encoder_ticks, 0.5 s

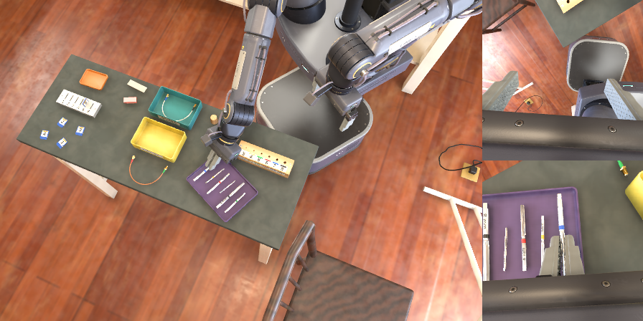R joints -44 78 -13 58 -37 31 55, 621 193 32, 56 12 -82, 20 -98 0, 5. L joints 4 -10 2 103 -20 87 0, 316 316 312, 0 0 -100, 0 -100 0, 110. Torso joints 489. Camera 723 611 1227, -15 -30 -94, -86 51 -3
1548,2938,1900,2704,1628,2397,2678,5,2093,1937,2076,3216,1824,3035,2043,110,489

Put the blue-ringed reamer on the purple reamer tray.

1546,2955,1891,2698,1625,2389,2686,0,2093,1937,2076,3216,1825,3035,2043,110,489
